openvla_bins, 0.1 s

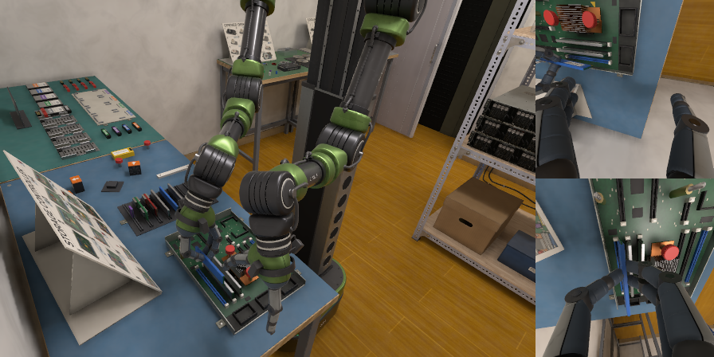R -156 186 799, 6 83 55, 77 -39 51, 0, tips 0 -9 144, 12 8 146, -12 8 146. L -35 228 650, -34 70 63, 56 69 -46, 126, tips 0 75 146, 12 -74 146, -12 -74 146. Base. Camera 702, 7 -82 -57

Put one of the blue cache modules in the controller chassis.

128 133 130 128 128 127 0 128 128 128 128 128 128 128 128 128 128 128 128 128 128 128 254 128 128 128 128 128 128 128 128 128 128 128 128
